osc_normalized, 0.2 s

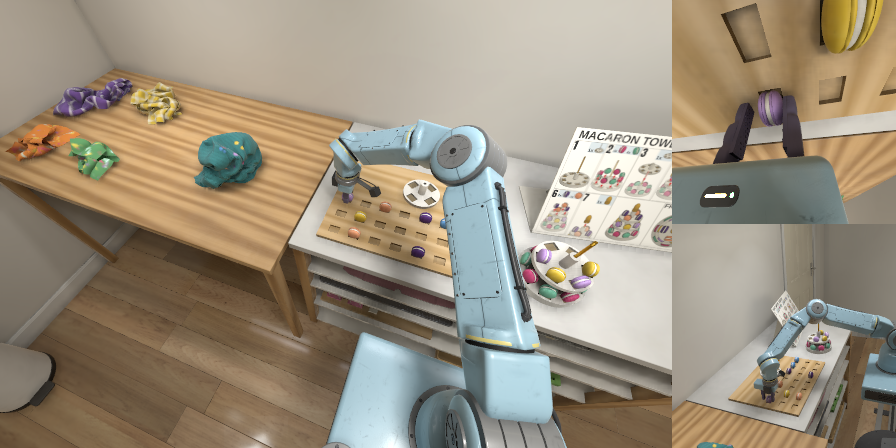R 562 376 29, 0 -1 -100, -100 -1 0, 36. Base. Camera 8 209 712, 54 20 -82, 34 -94 0

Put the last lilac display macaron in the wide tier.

[0.003, 0.001, 0.002, 0.000, 0.000, 0.000, 0.45, 0.000, 0.000, 0.000]
